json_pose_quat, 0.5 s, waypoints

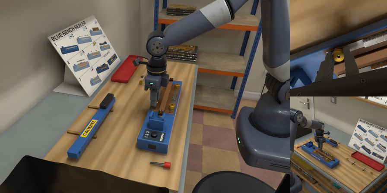R 507 87 949, 0 0 -100, -8 -100 0, 21. Base. Camera 381 759 1408, 20 -82 -54, -97 -25 2
{"arm": {"position": [0.507, 0.087, 0.949], "rotation": [0.002, 0.999, -0.040, -0.001], "gripper": 0.021}, "base": [0.000, 0.000, 0.000]}

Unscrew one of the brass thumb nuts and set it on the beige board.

{"arm": {"position": [0.506, 0.087, 0.957], "rotation": [0.000, 0.999, -0.034, -0.002], "gripper": 0.012}}
